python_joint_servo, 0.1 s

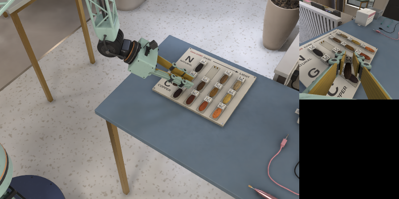R joints -71 56 120 43 -54 -4, 491 742 78, 73 41 -54, 50 -87 2, 25. Torso joints 227. Camera 914 -45 1082, -38 49 -78, 81 58 -3
arm.servo_j([-1.231, 0.983, 2.095, 0.753, -0.949, -0.076])
arm.gripper.move(0.025)
torso.move(0.227)

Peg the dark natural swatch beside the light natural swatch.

arm.servo_j([-1.157, 0.983, 2.098, 0.445, -0.945, -0.032])
arm.gripper.move(0.000)
